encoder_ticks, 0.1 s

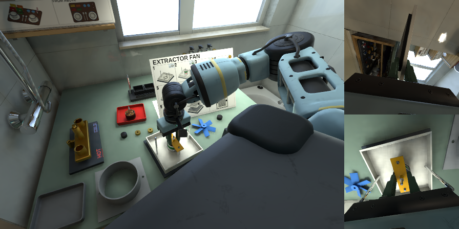R joints 111 58 -121 117 -95 68 67, 385 -294 62, 0 0 -100, 14 99 0, 29. L joints 45 86 -124 109 -115 -79 -110, 211 388 24, 87 -50 0, 0 1 100, 16. Torso joints 506. Base. Head -39 43. Camera 93 -52 556, 57 -46 -69, -63 -78 0
3309,2709,671,3379,966,2819,2805,29,2563,3024,637,3292,737,1149,800,16,506,0,0,2048,1606,2541

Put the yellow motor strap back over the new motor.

3306,2708,670,3378,963,2816,2806,0,2562,3023,637,3291,736,1145,799,0,506,0,0,2048,1606,2541
